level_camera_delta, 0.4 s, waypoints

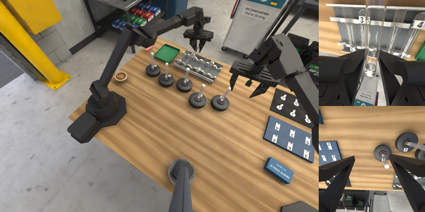R 324 454 338, 4 100 -7, -84 7 53, 66. L 220 537 690, 25 97 -3, -81 23 55, 20. Camera 1503, 0 86 51, 100 0 0

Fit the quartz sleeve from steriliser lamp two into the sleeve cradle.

R500500500500500500500 L506516505498500502496
